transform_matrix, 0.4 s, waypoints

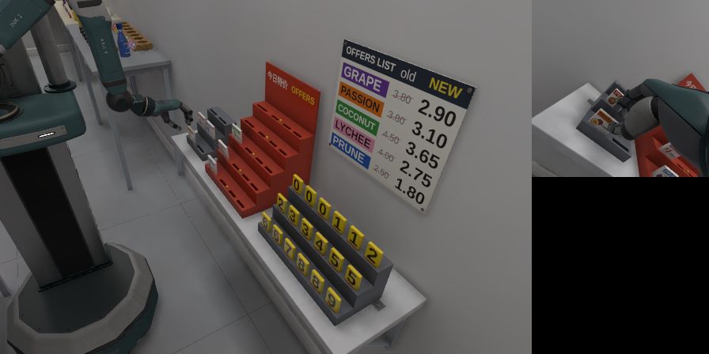R 46 507 100, 0 43 -90, 0 90 43, 21, tips 15 29 124, 24 65 125, 7 65 125. Base. Camera 1133 177 688, -68 43 -60, 52 85 2
matrix: -1.000 0.002 0.001 0.046 0.002 0.905 0.426 0.507 0.000 0.426 -0.905 0.100; gripper: 0.021; thumb: 0.015 0.029 0.124; index: 0.024 0.065 0.125; middle: 0.007 0.065 0.125
base: 0.000 0.000 0.000

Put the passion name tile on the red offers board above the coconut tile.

matrix: -1.000 0.001 0.000 0.045 0.001 0.905 0.426 0.529 0.001 0.426 -0.905 0.081; index: 0.023 0.066 0.126; middle: 0.007 0.065 0.126
